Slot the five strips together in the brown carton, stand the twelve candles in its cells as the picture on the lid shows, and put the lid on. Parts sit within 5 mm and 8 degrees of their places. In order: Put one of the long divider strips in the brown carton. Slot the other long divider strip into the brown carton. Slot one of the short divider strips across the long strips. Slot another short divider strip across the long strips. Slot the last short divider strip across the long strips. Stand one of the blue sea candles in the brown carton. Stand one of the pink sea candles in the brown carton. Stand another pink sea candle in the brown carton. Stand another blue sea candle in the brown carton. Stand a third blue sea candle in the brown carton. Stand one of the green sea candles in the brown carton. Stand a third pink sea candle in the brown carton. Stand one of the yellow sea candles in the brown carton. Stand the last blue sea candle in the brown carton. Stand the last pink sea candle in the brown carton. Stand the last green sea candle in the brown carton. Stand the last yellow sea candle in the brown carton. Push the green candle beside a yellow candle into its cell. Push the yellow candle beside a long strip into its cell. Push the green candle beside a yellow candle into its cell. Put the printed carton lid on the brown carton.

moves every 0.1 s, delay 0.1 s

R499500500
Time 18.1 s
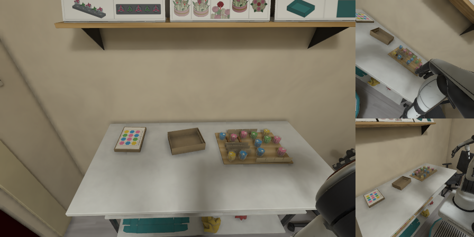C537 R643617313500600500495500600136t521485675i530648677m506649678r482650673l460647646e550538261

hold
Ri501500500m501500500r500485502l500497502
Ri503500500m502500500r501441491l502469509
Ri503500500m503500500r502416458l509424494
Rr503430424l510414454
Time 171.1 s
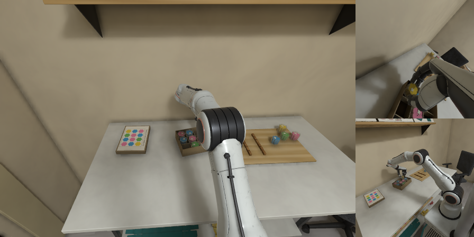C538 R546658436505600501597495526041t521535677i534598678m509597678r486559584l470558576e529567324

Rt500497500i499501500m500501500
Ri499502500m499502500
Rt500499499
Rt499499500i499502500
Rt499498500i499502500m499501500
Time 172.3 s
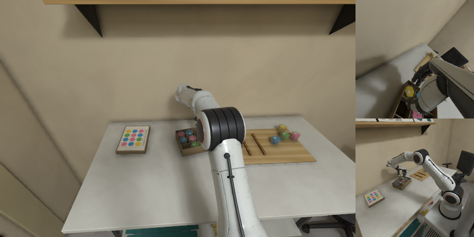C538 R546658436505600501597495526054t520528677i531604678m507601678r486558585l470557577e529567324

R512486497500496500500r500497505l501497505
R528484494500493500500r500500503l500500503
R543488490500490500500r500500503
R552492488500487500500l500501502
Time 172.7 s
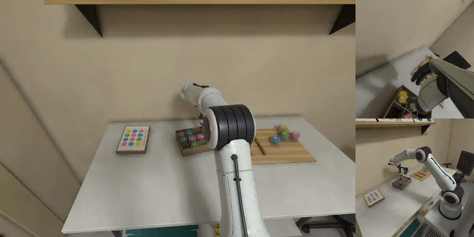C538 R555653434505600501594495533053t521529677i534604678m509604678r486556591l470554582e532563320

R555493487500486500500r500501502
R555495487501485500500r500501502l500501501
R556496487501485500500
R556497487501485500500
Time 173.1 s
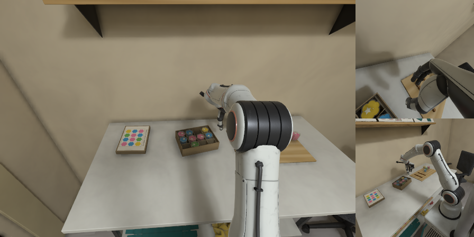C538 R581651429504600501583496556053t521529677i534604678m509604678r486557594l470555584e544552308

R556497488501484500500
R555498488501484500500
R555499487501485500500
R550499488501486500500
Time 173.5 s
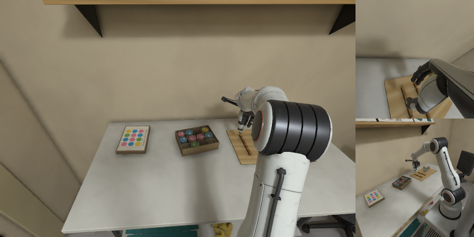C538 R605651424503600502567496574053t521529677i534604678m509604678r486557594l470556584e554550302

R546499489501487499500
R543500490502489499500
R542501491502490500500
R542501491501490500500
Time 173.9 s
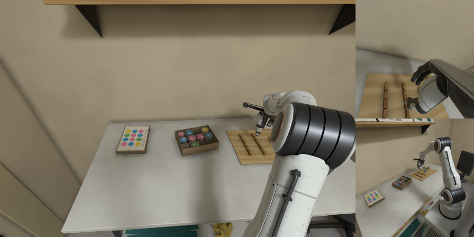C538 R624651420503600504552495586053t521529677i534604678m509604678r486557594l470556584e563552301

R543503490500489500500
R545505489501489500500
R539508490501491500500
R525511494501494500500
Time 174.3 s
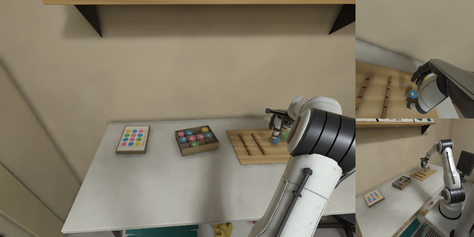C538 R642654416502600504537495593053t521529677i534604678m509604678r486557594l470556584e573557303

R512509497501497500500
R504504498
hold
hold
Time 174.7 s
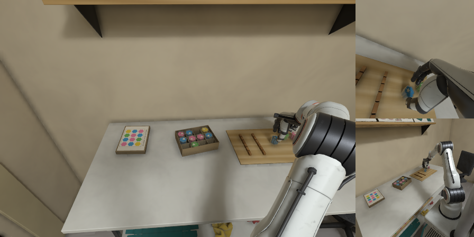C538 R645657415502600505535495594053t521529677i534604678m509604678r486557594l470556584e576559304

R499499499500500500500
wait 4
R498498498
hold
hold
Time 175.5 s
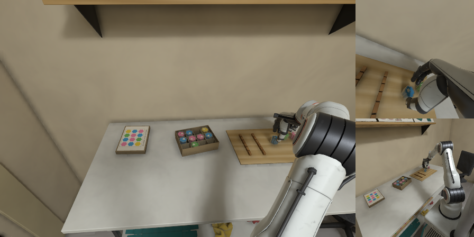C538 R645657415502600505535495594053t521529677i534604678m509604678r486557594l470556584e576559304

hold
R499508498t500504500i500497500m500497500
R498517497500500499500t500506500i500495500m500495500
R498516497i500495500
R499507499t500505500i500495500m500495500
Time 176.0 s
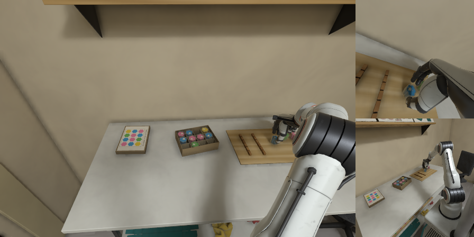C538 R645661415502600505535495594047t521532677i534601678m509601678r486557594l470556584e576559304

R499502499t500505500i500499500m500495500
Rm500495500
Rt500501500i500498500m500499500
Rt500505499i500496500m500498499r500501498l501500499
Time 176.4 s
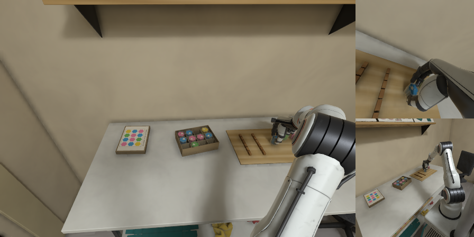C538 R645663415502600505534495594039t521537677i534597678m509597678r486557593l470556584e576560305

Ri500496499r500500496l501501496
R499498499t500506498m500497499r500500496
R499489499t501506498m500497499r500500496l501501496
R499477499t501508498i499496499m500496498r500500496l500501497
R497467499500502500500m500495499r499500496l500501497
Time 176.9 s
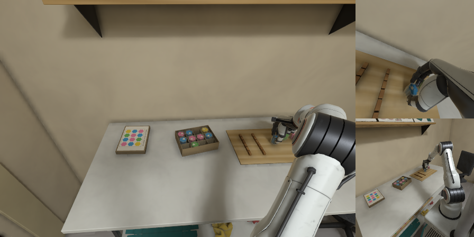C538 R645659415502600505535495594038t522537676i534597678m509597678r486557588l470557579e576558304

R492465498500504500500t500509499i499495500r499501496l500501497
R477470498500507500500t500510498i499494499m500495499r500501496l500501497
R462477497500509500500r500501496l500501497
R454484497499511500500r500501496l500501497
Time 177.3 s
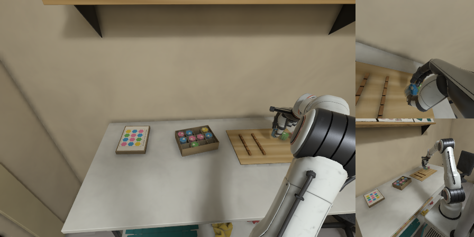C538 R638647414502600505542494590037t521538677i534596678m509596678r486558584l469558576e570554300

R453489496499511499500l500501497
R452492497499511500500r500502498
R453493497499511500500
R452495496499512500500
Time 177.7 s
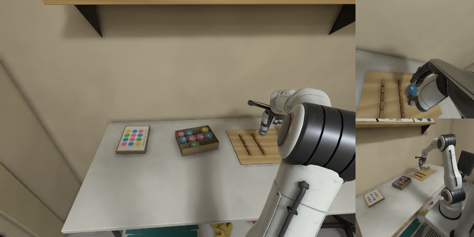C538 R615643413504600504559494580037t521537677i534596678m509596678r486560580l469560572e556545292

R449496496499513500500r499502499
R446497496499514500500
R447497497499514500500
R447499496499514501500
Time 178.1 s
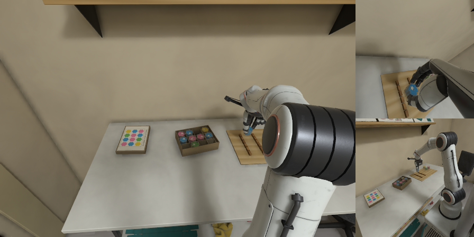C538 R593641411505600504575494566037t521537677i534596678m509596678r486561579l469560572e547543289

R446499496498514501500
R446500496498513501500
R447502496499513501500
R447503496499513501500
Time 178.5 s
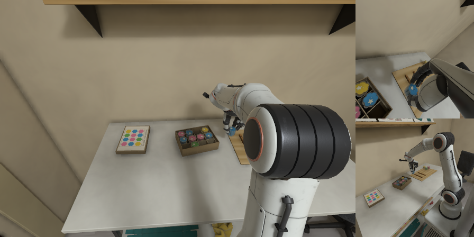C538 R570641410505600503587494549037t521537677i534596678m509596678r486561579l469560572e540543290

R447504496498513501500
R448506496498512501500
R450508496498511501500
R459510497499509501500
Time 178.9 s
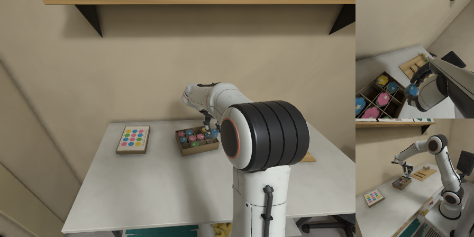C538 R548643409506600501595494531037t521537677i534596678m509596678r486561579l469560572e533546297

R473513498499506501500
R488511498
R497505498499501502500
hold
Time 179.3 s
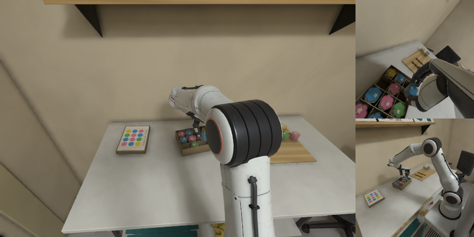C538 R540648408505600500597495525037t521537677i534596678m509596678r486561579l469560572e530548300

R501499499
hold
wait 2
R502500499
hold
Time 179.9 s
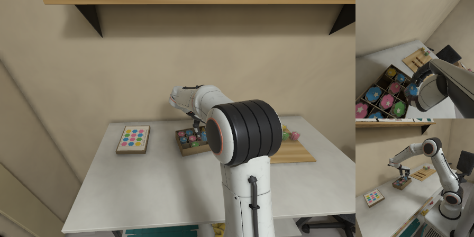C538 R540648408504600500597496526037t521537677i534596678m509596678r486561579l469560572e530548300

hold
hold
R500502499500500499500t501509498i500496499
R500507499t501507499m500496499
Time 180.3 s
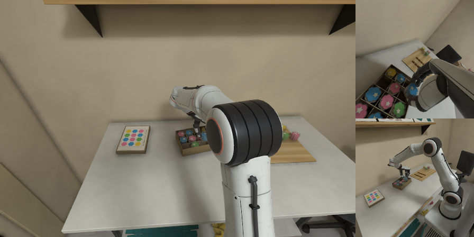C538 R540648408504600500597496525037t521537677i534596678m509596678r486561579l469560572e530548300

R500515498i500497500
R501519498t500506499m500497499r500500501l501499501
R500518499t500506499r500499502l501499502
R500513500r500499502
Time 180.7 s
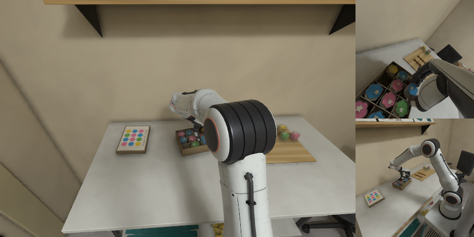C538 R540656408505600500597495525038t522537677i534596679m509596678r486561580l469559573e529550303

R501507499t500505499r500499502l501499502
Ri499498499
Rr500500502l501499502
R500499499r500500501
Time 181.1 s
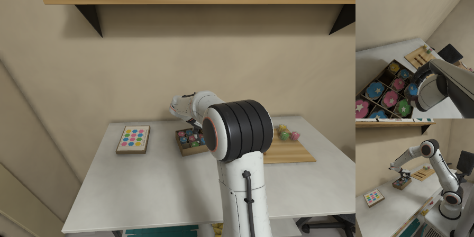C538 R540658408505600500597495525038t522537677i534596678m509596678r486560583l470558575e529551304

Rt499495500i500502500m500501500
hold
Rt500495501m501501500
Rt500495500i500502500m501501499
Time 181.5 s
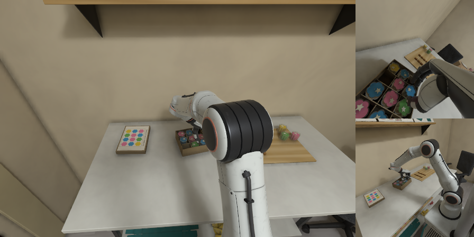C538 R540658408505600500597495525044t521532677i534598678m509597678r486560584l470557576e529551304

Rt500495500i500502500
Rt500495500i500502500m500502500
Rt500495500i500502500m499502500
Rt500495500i500502500m500502500
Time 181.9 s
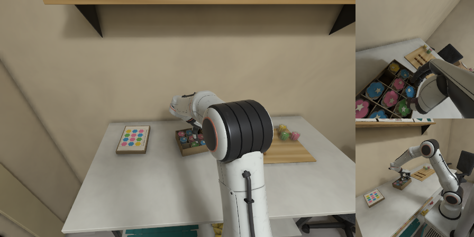C538 R540658408505600500597495526051t521527677i534601678m510599677r486560584l470557576e529551304

Rt500495500i500502500m500502500
Ri501503500m500503500
hold
Rt500501500i501503500m500503500
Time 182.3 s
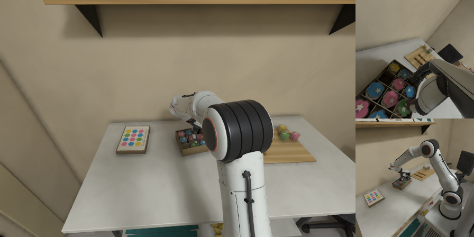C538 R540658408505600500597495526058t521523677i535604678m509602677r486560584l470557576e529551304

Rt500502500m500503501
R502499499t501506500i499499500m500501501r500498510l500498509
R505493500t501506499i499497499m499499500r500498509l500498508
R512486501501498500500t501506499i499496499m499497499r500499504l501500503
R528484502501496500500t500501500i499500500m500500499r500500502l501500502
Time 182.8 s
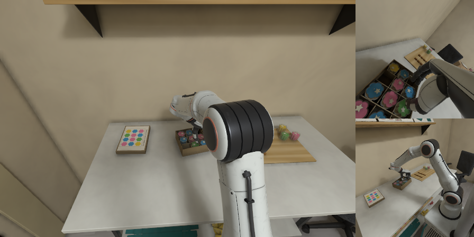C538 R542656408505600500596495526052t522529676i534603678m509603678r486558592l469555583e530550302

R544488503500495500500m500501500
R552492505500495500500i500502501
R555493506500494499500
R557494505501493499500
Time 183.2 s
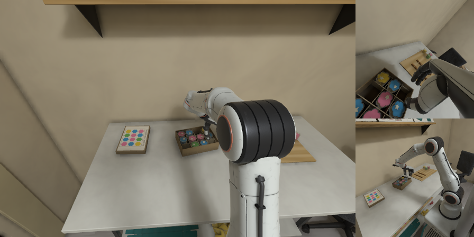C538 R561652410505600500594495533053t522529677i533604678m509603678r486558593l470555585e537547300

R556495505501493500500
R555496505501493499500
R556496506501493499500
R556497505501493499500
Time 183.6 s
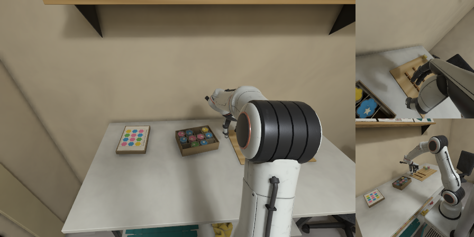C538 R585651413505600500590496544053t522529677i534604679m509604678r486558593l470555585e545547299

R556498505502493499500
R556498506502493499500
R556498506501493499500
R556499505501493499500
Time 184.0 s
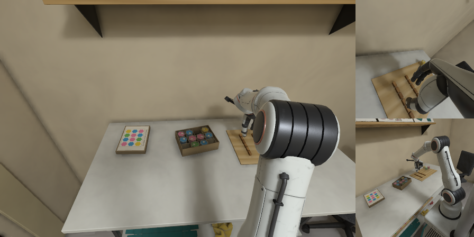C538 R610650416504600501584496554053t522529677i534604679m509604678r486558593l470555585e554550302

R556498505502493499500
R557498506502493499500
R555500506502493499500
R556501506501493499500
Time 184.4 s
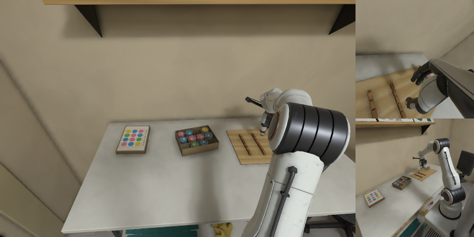C538 R634650418504600502578496563053t522529677i534604679m509604678r486558593l470555585e565555306

R557501505501493499500
R556501505502493499500
R555502505502494499500
R555504506502494499500
